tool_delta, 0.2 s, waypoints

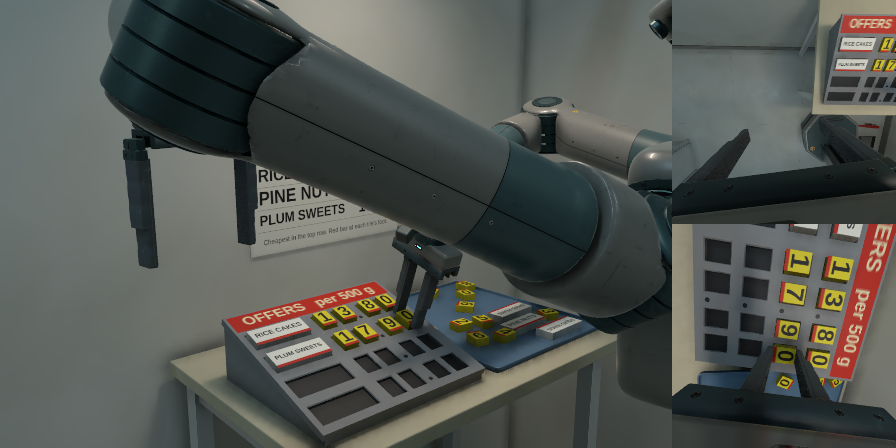R 131 418 1165, -20 95 24, -59 -31 75, 39. L -163 175 739, 0 100 0, 68 0 73, 128. Base. Camera 510, 0 20 98, 100 2 0

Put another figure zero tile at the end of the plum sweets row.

R500500504500500500495 L500500500500500500500 B500500500
